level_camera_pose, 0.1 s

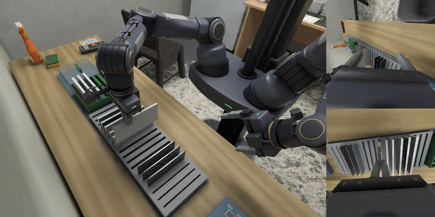R -105 475 393, 0 100 0, -62 1 78, 7. L 220 470 345, -45 71 54, 45 70 -55, 103. Base. Camera 1449, 1 73 68, 100 -2 0
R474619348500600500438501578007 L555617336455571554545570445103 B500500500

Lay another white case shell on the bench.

R478613349500600500458500591000
